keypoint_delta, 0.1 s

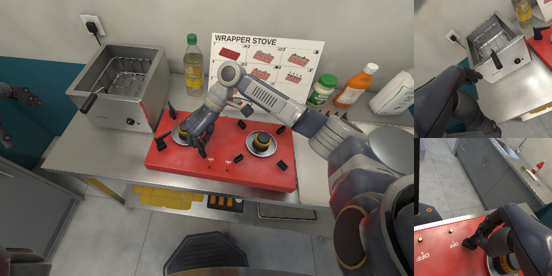R -18 537 318, -1 99 -13, -83 -8 -56, 0, tips 15 39 124, 22 54 125, 6 54 125, -10 43 56, -22 42 51. L -424 354 270, 0 100 0, -8 0 -100, 96, tips 15 12 123, 21 -106 124, 4 -106 125, -13 -107 122, -28 -104 102. Base. Head -7 57. Camera 666, 0 84 54, 100 0 0

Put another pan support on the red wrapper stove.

R500502500504499503496499498t500498500i501502500m500502500r500500500l501500501 L500500500 B500500500
